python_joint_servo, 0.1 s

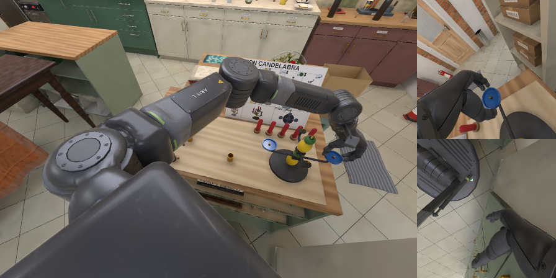R joints -32 12 0 116 0 -107 0, 39 -296 734, -86 -17 -48, 50 -9 -86, 96, tips 15 -12 123, 24 105 124, 6 106 125, -10 40 66, -21 39 60. L joints 87 7 -101 60 98 -42 -10, 571 -83 977, 1 0 -100, -50 87 0, 54, tips 15 -12 125, 24 -81 126, 6 -80 126, -10 -43 56, -22 -42 51. Torso joints 374. Base. Head 44 53. Camera 45 50 1458, 43 42 -80, 69 -72 0
right.servo_j([-0.559, 0.204, 0.006, 2.033, 0.008, -1.875, 0.001])
right.gripper.move(0.096)
right.move_thumb(0.015, -0.012, 0.123)
right.move_index(0.024, 0.105, 0.124)
right.move_middle(0.006, 0.106, 0.125)
right.move_ring(-0.010, 0.040, 0.066)
right.move_little(-0.021, 0.039, 0.060)
left.servo_j([1.510, 0.118, -1.756, 1.050, 1.708, -0.729, -0.169])
left.gripper.move(0.054)
left.move_thumb(0.015, -0.012, 0.125)
left.move_index(0.024, -0.081, 0.126)
left.move_middle(0.006, -0.080, 0.126)
left.move_ring(-0.010, -0.043, 0.056)
left.move_little(-0.022, -0.042, 0.051)
torso.move(0.374)
base.move(0.000, 0.000, 0.000)
head.move(0.767, 0.928)

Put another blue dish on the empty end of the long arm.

right.servo_j([-0.562, 0.205, 0.008, 2.045, 0.010, -1.884, 0.001])
right.move_index(0.023, 0.106, 0.124)
right.move_little(-0.022, 0.039, 0.061)
left.servo_j([1.599, 0.134, -1.774, 1.090, 1.762, -0.761, -0.137])
left.gripper.move(0.067)
left.move_thumb(0.015, -0.004, 0.125)
left.move_index(0.024, -0.089, 0.126)
left.move_middle(0.006, -0.089, 0.126)
left.move_ring(-0.010, -0.042, 0.058)
left.move_little(-0.022, -0.042, 0.054)
torso.move(0.371)
